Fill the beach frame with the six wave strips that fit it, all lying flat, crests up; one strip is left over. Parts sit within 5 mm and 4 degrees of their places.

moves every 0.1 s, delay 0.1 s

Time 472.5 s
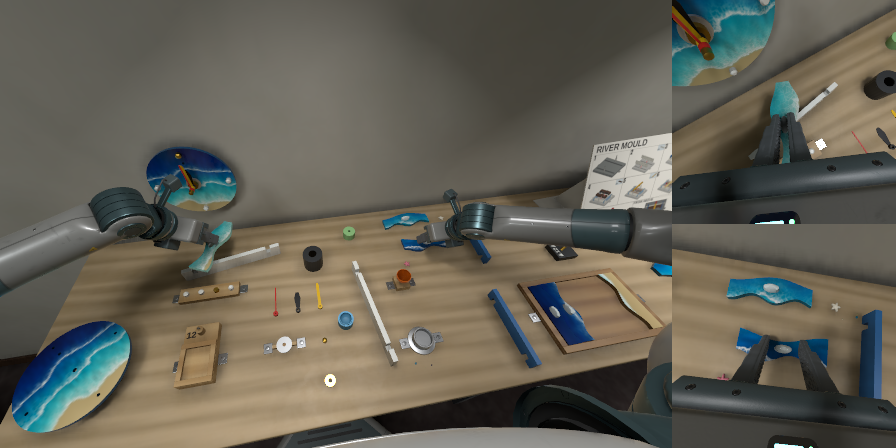C549 R576669382492587549599500517049e646575304 L420639359510588547598500478012e350582270

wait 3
R500499499500500500460
R500499499500500500460
R500499499500500500465
hold
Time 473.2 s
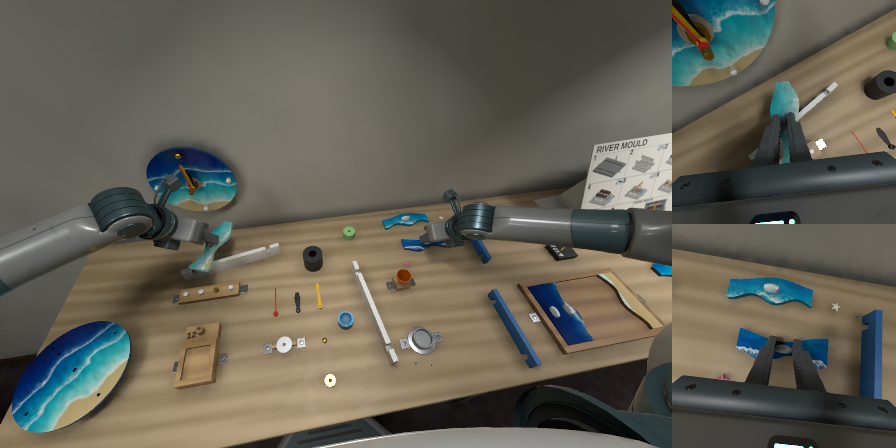C549 R576669382491587549599500517028e646575304 L420639359510588547598500478012e350582270

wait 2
R500493499
R500486499
R501472499
R503460498
R510449493500501500500
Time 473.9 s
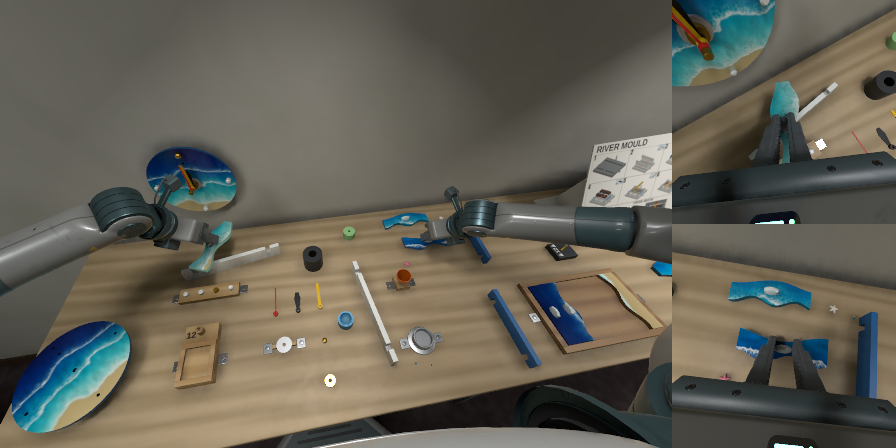C549 R576665382492587549599500517028e647574304 L420639359510588547598500478012e350582270

R518443488500504500500
R533447479500509500500
R546455472500515500500
R559470464500524500500
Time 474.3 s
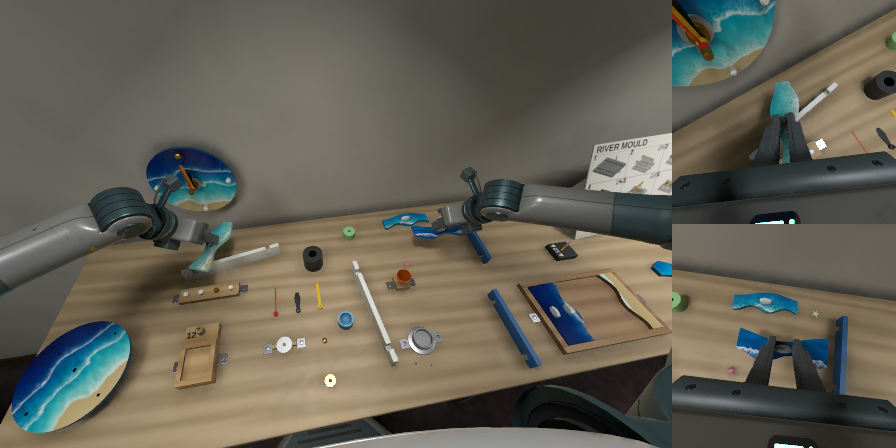C549 R582648379493587549599500513028e653566297 L420639359510588547598500478012e350582270

R567482459500532500500
R573493456499538500500
R575498454500541499500
R576502452499543499500
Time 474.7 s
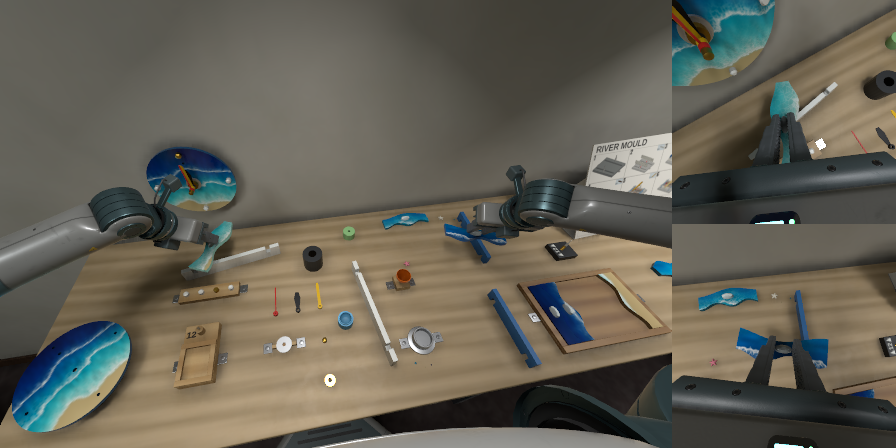C549 R603640367509587549598501481028e661559282 L420639359510588547598500478012e350582271

R577502451500544499500
R577502450500545500500
R576503449500545499500
R575503449499544499500
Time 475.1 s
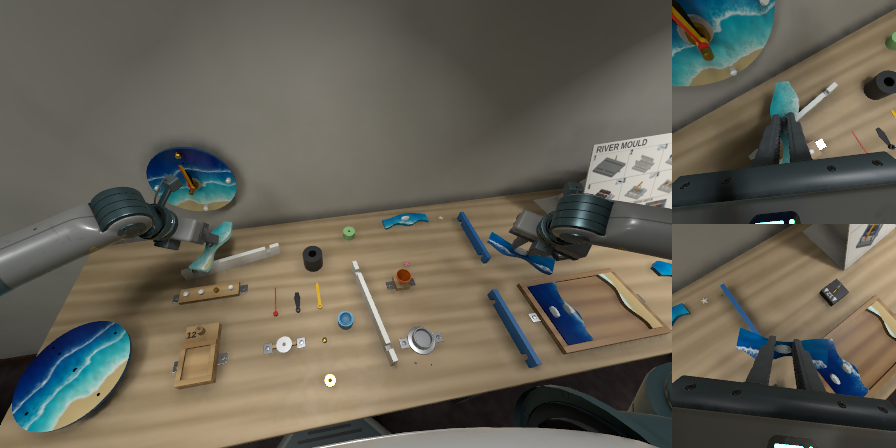C549 R629641351531587538577501436028e665554269 L420639359510588547598500478012e350582271

R573505450499543499500e505490472 Le501501501
R567512453499538499500
R558520459500531500500
R545531467500522499500
